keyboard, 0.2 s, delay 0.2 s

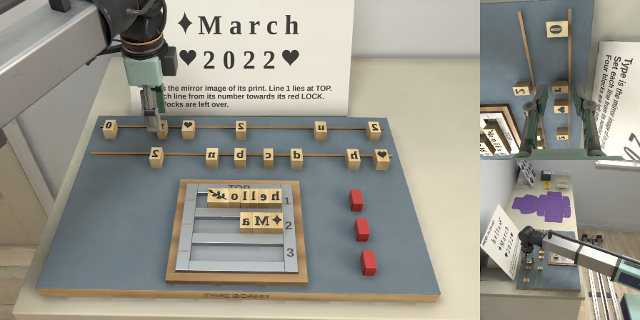R -151 513 610, 0 100 0, 2 0 100, 40. Camera 584, -1 72 70, 100 1 0

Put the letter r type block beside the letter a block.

> f8 s1
